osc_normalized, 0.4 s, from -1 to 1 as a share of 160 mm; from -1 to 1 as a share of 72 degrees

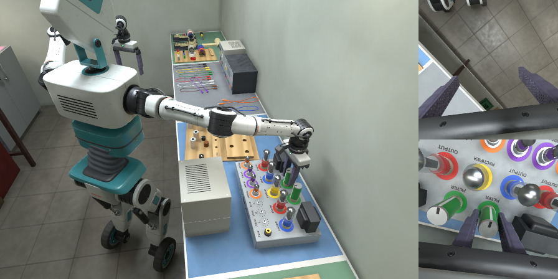R 160 -793 99, 1 0 -100, 80 60 1, 40. L 479 177 283, 0 0 -100, 0 100 0, 128. Base. Camera -626 -763 916, 71 29 -64, 38 -93 -1

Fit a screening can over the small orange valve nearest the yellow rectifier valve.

[0.001, 0.003, 0.314, 0.000, 0.000, 0.000, 0.38, 0.000, 0.000, 0.000, 0.000, 0.000, 0.000, -1.00, 0.000, 0.000, 0.000]
